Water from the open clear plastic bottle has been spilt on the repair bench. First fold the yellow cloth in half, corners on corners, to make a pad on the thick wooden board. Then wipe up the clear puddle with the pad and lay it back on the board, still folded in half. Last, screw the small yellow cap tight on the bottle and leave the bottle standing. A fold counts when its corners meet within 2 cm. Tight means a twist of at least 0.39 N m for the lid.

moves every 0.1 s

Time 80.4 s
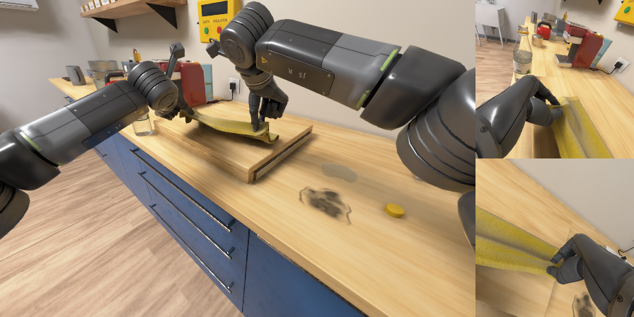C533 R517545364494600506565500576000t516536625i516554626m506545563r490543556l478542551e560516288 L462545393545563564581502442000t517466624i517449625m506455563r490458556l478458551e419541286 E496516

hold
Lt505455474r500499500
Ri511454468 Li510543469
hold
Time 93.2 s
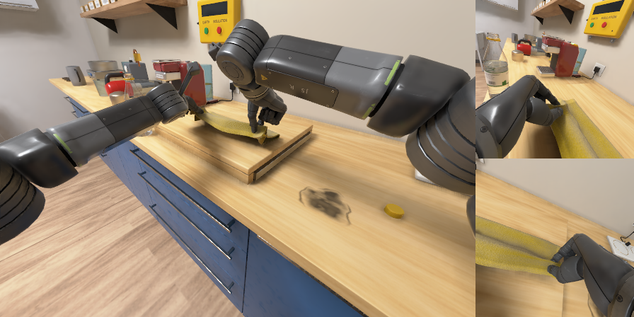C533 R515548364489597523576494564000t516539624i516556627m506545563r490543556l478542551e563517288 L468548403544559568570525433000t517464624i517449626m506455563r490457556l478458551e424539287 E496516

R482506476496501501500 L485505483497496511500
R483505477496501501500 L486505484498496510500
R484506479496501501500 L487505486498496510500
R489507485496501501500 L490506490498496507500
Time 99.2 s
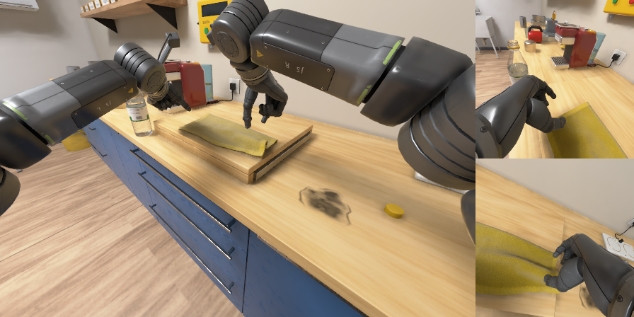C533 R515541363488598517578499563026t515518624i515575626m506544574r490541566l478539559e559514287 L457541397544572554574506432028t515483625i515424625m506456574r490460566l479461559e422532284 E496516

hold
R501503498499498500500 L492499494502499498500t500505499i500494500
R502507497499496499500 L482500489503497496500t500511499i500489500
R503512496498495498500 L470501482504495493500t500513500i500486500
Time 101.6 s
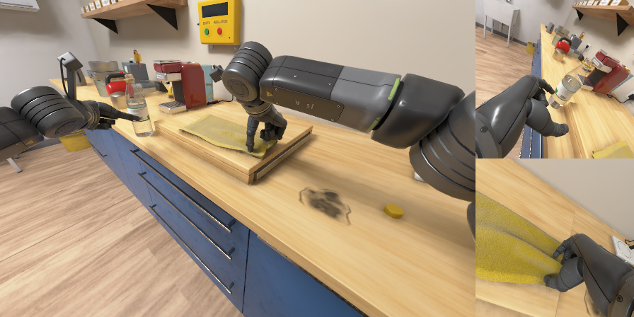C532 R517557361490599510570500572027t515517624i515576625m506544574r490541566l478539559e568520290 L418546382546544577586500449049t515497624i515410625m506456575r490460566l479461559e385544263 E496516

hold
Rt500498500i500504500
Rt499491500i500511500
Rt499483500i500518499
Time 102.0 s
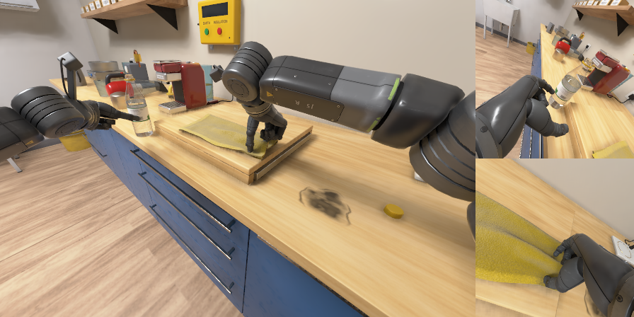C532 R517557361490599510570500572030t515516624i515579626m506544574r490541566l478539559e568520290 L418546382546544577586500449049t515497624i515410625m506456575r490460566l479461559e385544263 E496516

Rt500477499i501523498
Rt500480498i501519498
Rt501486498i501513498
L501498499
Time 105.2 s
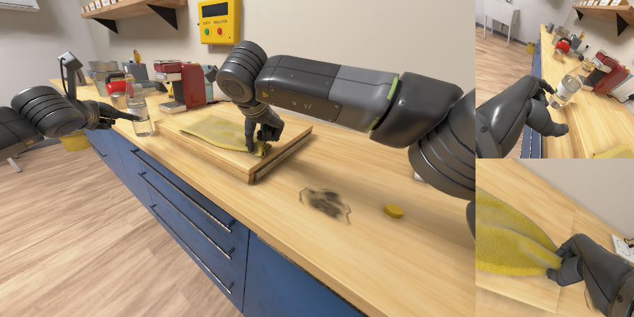C532 R515557358491599510570500572007t515531624i516562625m506543572r490541564l479539558e567520290 L418546382546544577586500449049t515497624i515410625m506456575r490460566l479461559e385544263 E496516

R503498501t500501500
R503498501
Ri500499500
Rt500502500
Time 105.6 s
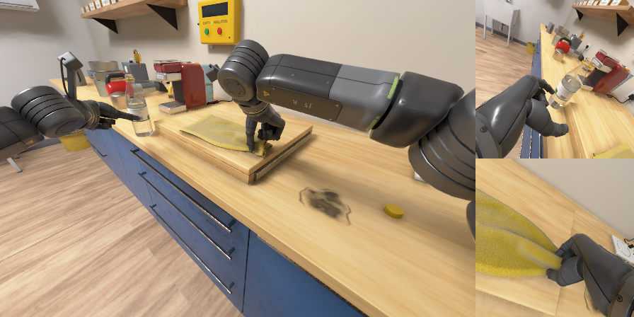C532 R515557359490599510570500572007t515531625i516562626m506543572r490541564l479539558e567520290 L418546382546544577586500449049t515497624i515410625m506456575r490460566l479461559e385544263 E496516

R502499499
R502498499
R502498500t500503499i500498499
hold
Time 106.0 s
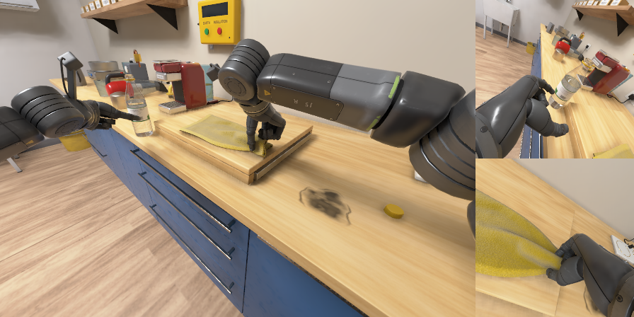C532 R516556359490599510570500572006t515532625i516562625m506543573r490541564l479539558e567520290 L418546382546544577586500449049t515497624i515410625m506456575r490460566l479461559e385544263 E496516

hold
Ri500498500
hold
hold
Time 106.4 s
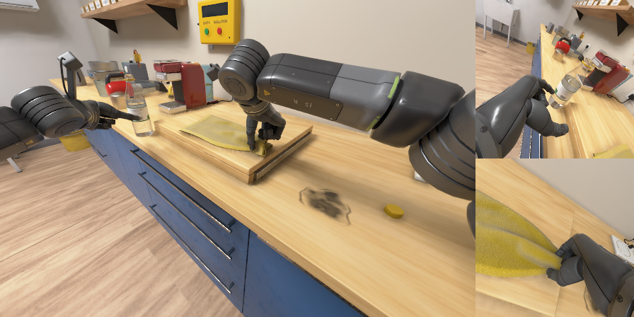C532 R516556359490599510570500572005t515532624i516562626m506543573r490541564l479539558e567520290 L418546382546544577586500449049t515497624i515410625m506456575r490460566l479461559e385544263 E496516

hold
hold
hold
hold
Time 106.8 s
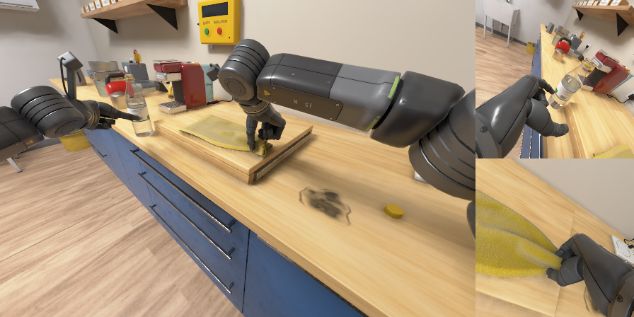C532 R516556359490599510570500572005t515532624i516562626m506543573r490541564l479539558e567520290 L418546382546544577586500449049t515497624i515410625m506456575r490460566l479461559e385544263 E496516

R502499500
hold
hold
R501499499
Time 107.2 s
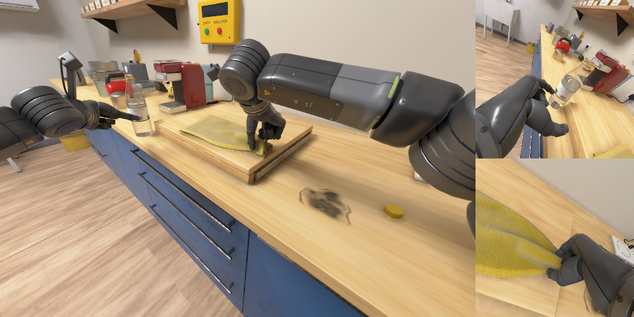C532 R516556359490599510570500572005t515532624i516561626m506543573r490541564l479539558e567520290 L418546382546544577586500449049t515497624i515410625m506456575r490460566l479461559e385544263 E496516

hold
Rt500502500
Rt500498500i500502500m500500501r500500501l500500501
Rt500492500i500509500
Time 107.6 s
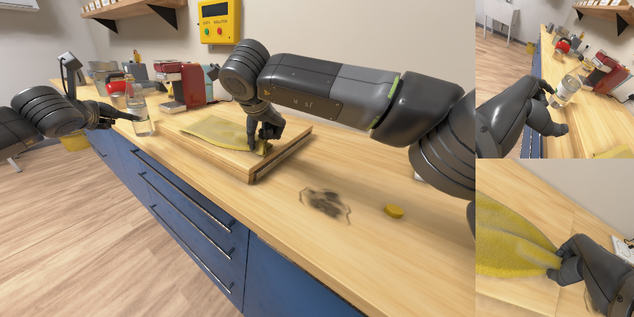C532 R516556359490599510570500572007t515531625i516563626m506543573r490541565l479539558e567520290 L418546382546544577586500449049t515497624i515410625m506456575r490460566l479461559e385544263 E496516

Rt500488500i500513500m500500502r500500502l500500501
Rt500488500i499511500
Rt500493500
hold
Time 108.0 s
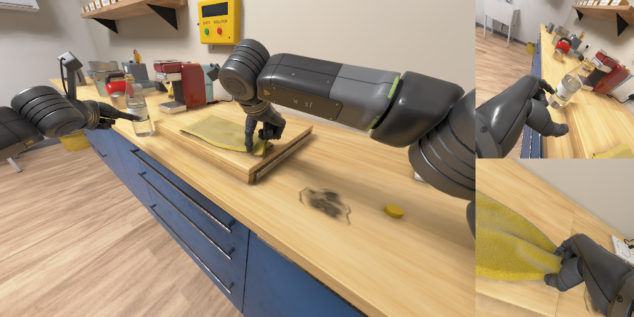C532 R516556359490599510570500572025t515519625i515574626m507543575r490541566l479539559e567520290 L418546382546544577586500449049t515497624i515410625m506456575r490460566l479461559e385544263 E496516

hold
hold
hold
hold
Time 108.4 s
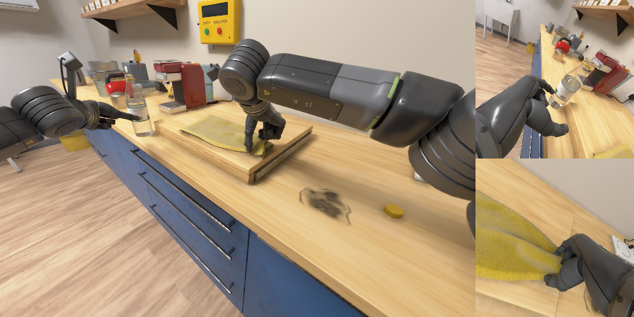C532 R516556359490599510570500572026t515518625i515574626m507543575r490541566l479539559e567520290 L418546382546544577586500449049t515497624i515410625m506456575r490460566l479461559e385544263 E496516

hold
hold
hold
R502498499
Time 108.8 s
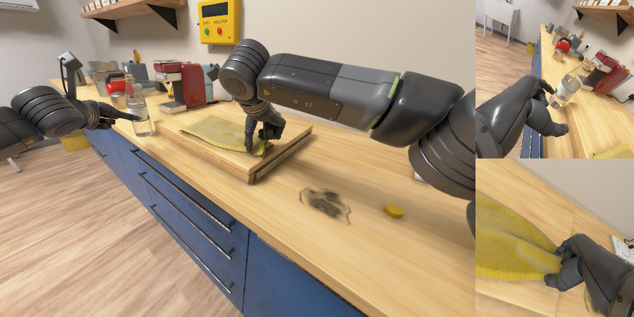C532 R516556359490599510570500572026t515518625i515574626m507543575r490541566l479539559e567520290 L418546382546544577586500449049t515497624i515410625m506456575r490460566l479461559e385544263 E496516

hold
R502497500
R502496500
R503492501
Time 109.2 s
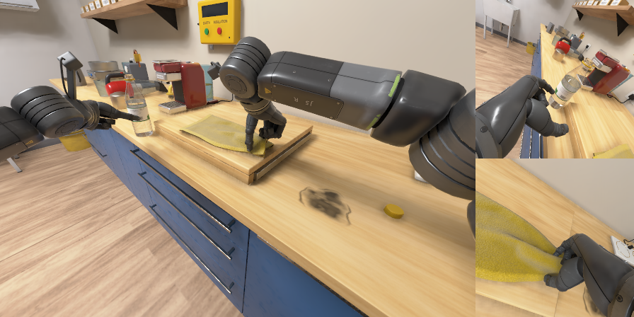C532 R516555360491599510570500572026t515518625i515575626m507543575r490541566l479539559e567520290 L418546382546544577586500449049t515497624i515410625m506456575r490460566l479461559e385544263 E496516

R505483503
R506474505
R506473505
R506477504
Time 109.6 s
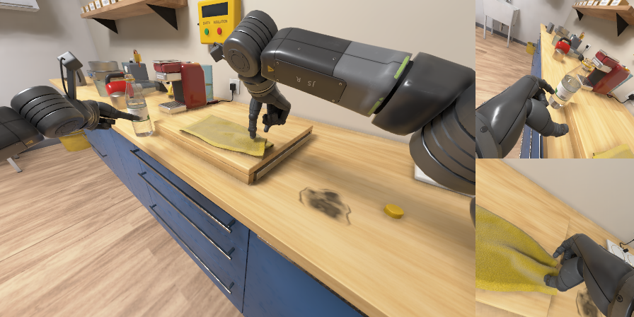C532 R518546362490599510570500572026t515518625i515575626m507543575r490541566l479539559e565517288 L418545382546544577586500449049t515497624i515410625m506456575r490460566l479461559e385544263 E496516

R504486502
hold
hold
hold
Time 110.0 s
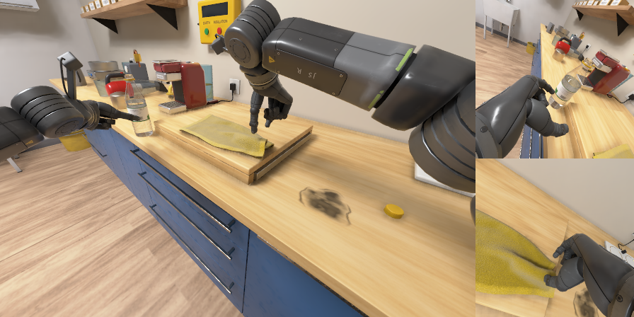C532 R519544363490599510570500572026t515518625i515575626m507543575r490541566l479539559e564516288 L418546382546544577586500449049t515497624i515410625m506456575r490460566l479461559e385544263 E496516

hold
R503500500t500507500i500494500
R503500502499500501500
R504501504i500494500
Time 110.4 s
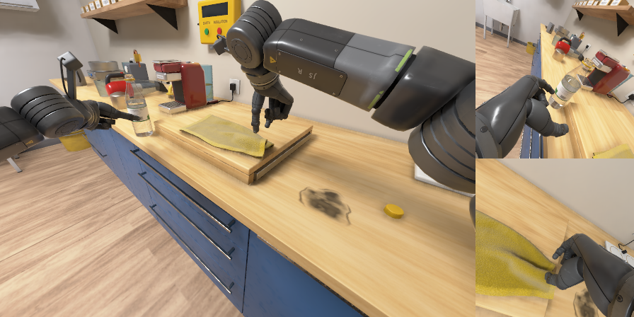C532 R519544363490599509570501572018t515524625i515570626m507543575r490541566l479539559e564516288 L418546382546544577586500449049t515497624i515410625m506456575r490460566l479461559e385544263 E496516

R503501505499499502500t500505500i500493500
R504501505499499502500t500505500i500493500
R504501505498500502500t500505500i501493500
R504501504498500502500t500505500i501493500
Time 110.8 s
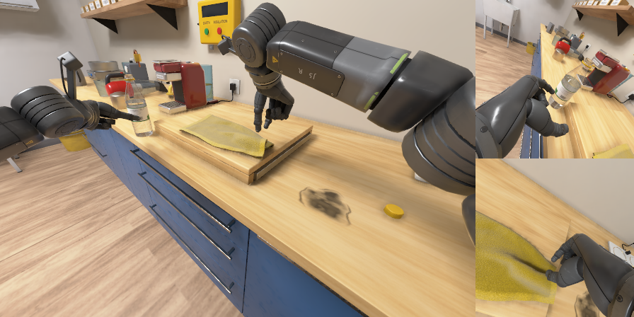C532 R520545366487599506569504572008t515529625i515562626m507543575r490541566l479539559e563517289 L418546382546544577586500449049t515497624i515410625m506456575r490460566l479461559e385544263 E496516

R504501505t500505500i501493500
R504501505499500501500t500505500i501493500
R504502505498500501500t500505500i501493500
R504502504498499502500t500505499i501494499
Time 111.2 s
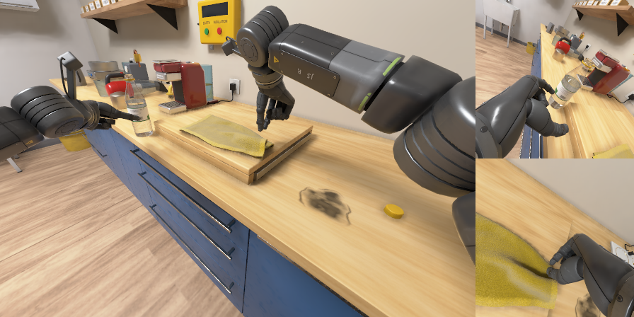C532 R521546368486599504569507572000t515535625i517554626m507543575r490541566l479539559e562519290 L418546382546544577586500449049t515497624i515410625m506456575r490460566l479461559e385544263 E496516

R504502504499499502500t499505500
R504505503499500502500t500505500
R503509503t500504500
R501515501t500502499
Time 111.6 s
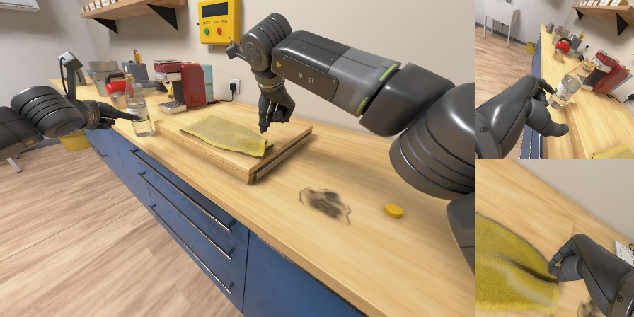C532 R522549370483599503568510572000t515539625i517552626m507543575r490541566l479539559e562520290 L418546382546544577586500449049t515497624i515410625m506456575r490460566l479461559e385544263 E496516

R500519499t501512495i502487495m500500498r500500499l500500499
R501518497t503527488i505473487m500500497r500500497l500500498
R501514498t504531484i506469482m500500497l501500497
R501509499t505532484i506469482m500500497r500500497l501501497
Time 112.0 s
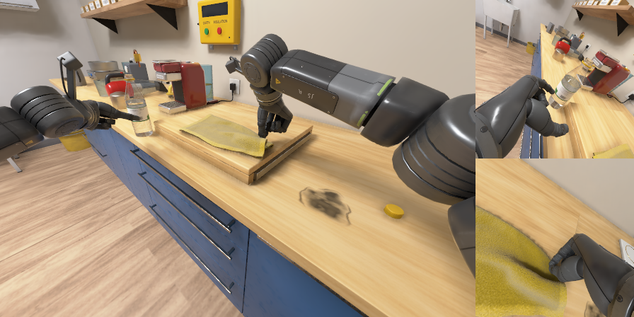C532 R522557370484599503568509572000t513542623i517549625m507543572r490541564l479539557e565523292 L418546382546544577586500449049t515497624i515410625m506456575r490460566l479461559e385544263 E496516

R503505501t508540474i509460471m500500497r500500497
R507502504t509540475m500500497l501501498
R511501509m500500497r500500497l500500498
R513500512t511526483i505480483m500500497l500500498
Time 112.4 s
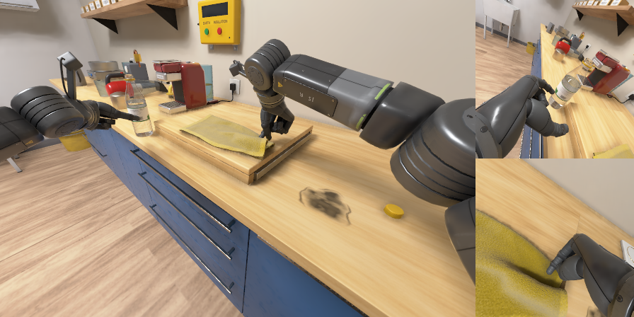C532 R525558373484599502569510572000t509556616i521529615m506545568r491541560l479540554e565524292 L418546382546544577586500449049t515497624i515410625m506456575r490460566l479461559e385544263 E496516

R513499512i504485488m500500497r499500497l500500498
R512498511t511523486m500500497r499501497l500501498
R512498511t511522486m500500497
R512499511t510519488i503488490m500500498r500501498l500501499
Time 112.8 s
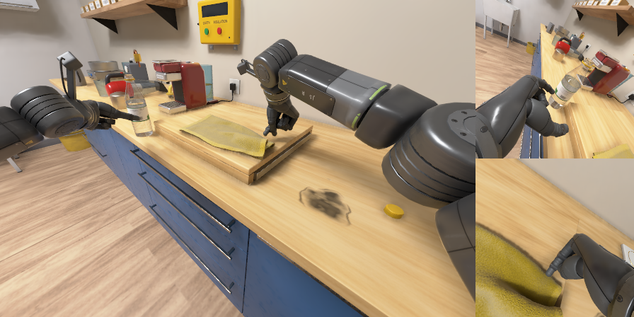C532 R529558378484599502568510572000t511561614i522525612m506548567r490541557l478541552e563526293 L418546382546544577586500449049t515497624i515410625m506456575r490460566l479461559e385544263 E496516

R512499511t508517489i502490492r500501499l500501499
R510496508t508516490r500501499
R507491504t507513492i502491492m500499498r500501498l500501499
R504480500t505506497i502496497m500501498r500501498l500501498
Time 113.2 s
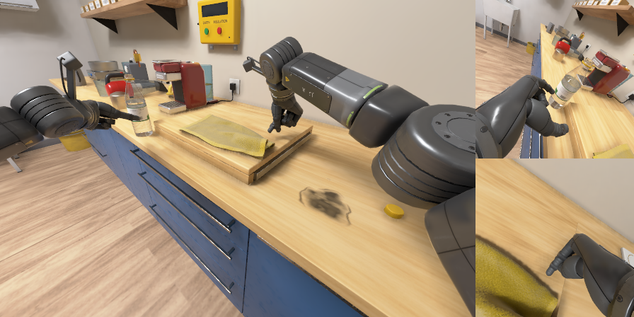C532 R532555381484599502568510572000t512562614i522525613m506550568r490542556l478542551e560526293 L418546382546544577586500449049t515497624i515410625m506456575r490460566l479461559e385544263 E496516

R503471499t504500501i501503502r500501498
R502470498t503493504i499511507r500501498l500501498
R502476498t502486507i498517510m500500498r500501498
R502486498t503483507i500520510m500498499r499501499l500499500
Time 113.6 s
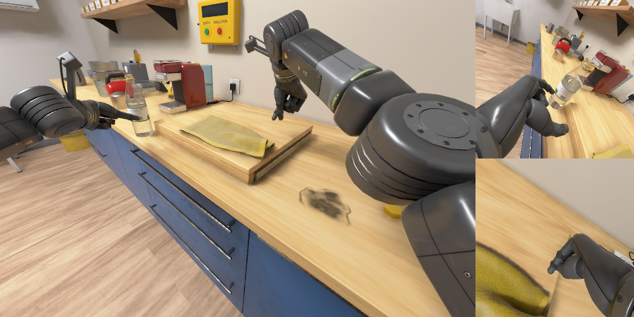C532 R533545382483599502568510572000t510555617i520536620m506551566r490543553l478543548e549523291 L418546382546544577586500449049t515497624i515410625m506456575r490460566l479461559e385544263 E496516

R502495497t503483506i502518508m500496500r500500503l501498503
Rt502490503i500509504m500495501r500499505l501498504
Rm501496501r500498505l501498504
Rm501497501r500499503l501499503
